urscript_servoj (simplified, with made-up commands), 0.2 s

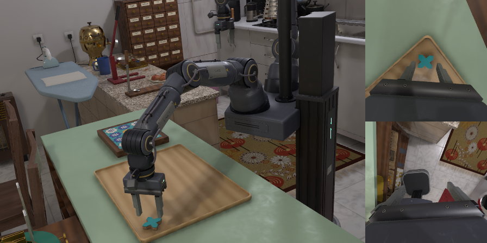R joints -4 9 11 102 -22 76 21, 396 -202 317, 0 0 -100, 0 -100 0, 110. L joints 89 58 -25 33 26 72 9, -4 824 57, 0 0 -100, 92 38 0, 55. Torso joints 531. Base. Camera -731 1443 694, 62 -69 -36, -77 -63 -11
right: servoj([-0.0695, 0.1590, 0.1852, 1.7729, -0.3790, 1.3229, 0.3690])
right: rq_move(0)
left: servoj([1.5592, 1.0075, -0.4395, 0.5680, 0.4481, 1.2645, 0.1646])
left: rq_move(128)
set_torso([0.531])
set_base([0.000, 0.000, 0.0000])

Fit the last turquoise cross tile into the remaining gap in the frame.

left: servoj([1.5566, 1.0210, -0.4358, 0.5919, 0.4503, 1.2289, 0.1574])
set_base([0.000, 0.000, -0.0003])
